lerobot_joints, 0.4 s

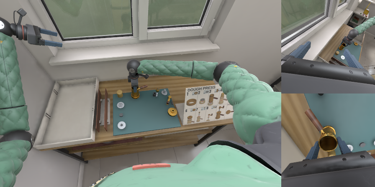R joints 58 38 -82 99 -117 82 162, 731 -132 117, 0 -1 -100, -98 19 0, 57. L joints 38 24 -4 96 -101 93 -43, 867 253 484, 28 -81 -51, -95 -31 -2, 110. Torso joints 920. Camera 138 -18 850, 58 -15 -80, -25 -97 0
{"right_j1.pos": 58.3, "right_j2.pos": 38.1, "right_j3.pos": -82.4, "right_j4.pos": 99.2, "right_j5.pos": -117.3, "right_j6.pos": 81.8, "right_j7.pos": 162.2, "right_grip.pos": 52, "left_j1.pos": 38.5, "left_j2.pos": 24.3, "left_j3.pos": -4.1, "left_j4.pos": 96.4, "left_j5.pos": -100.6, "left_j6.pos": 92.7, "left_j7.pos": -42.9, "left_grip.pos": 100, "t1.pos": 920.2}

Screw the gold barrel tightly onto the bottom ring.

{"right_j1.pos": 58.1, "right_j2.pos": 38.0, "right_j3.pos": -82.5, "right_j4.pos": 99.2, "right_j5.pos": -117.3, "right_j6.pos": 81.7, "right_j7.pos": 162.2, "right_grip.pos": 66, "left_j1.pos": 38.5, "left_j2.pos": 24.3, "left_j3.pos": -4.1, "left_j4.pos": 96.4, "left_j5.pos": -100.6, "left_j6.pos": 92.7, "left_j7.pos": -42.9, "left_grip.pos": 100, "t1.pos": 920.0}
